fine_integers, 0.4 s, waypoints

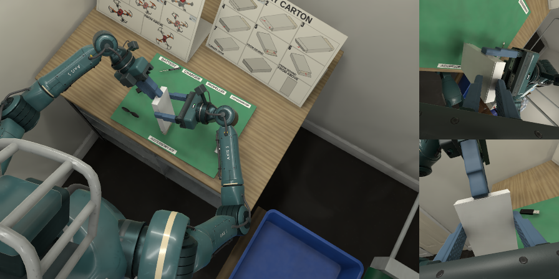R 486 -84 146, 11 96 -24, 95 -17 -25, 73. L 502 -58 189, -30 -64 -71, 3 -75 67, 23. Base. Camera 61 -299 1242, 30 5 -95, 18 -98 1
48593,-8389,14624,-16035,-10857,-9838,7263,50180,-5756,18859,23853,-984,-3792,2252,0,0,0

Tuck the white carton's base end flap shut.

48785,-8180,15269,-15913,-10801,-9968,6843,50369,-5642,19471,23992,-991,-3842,2183,12,-8,3
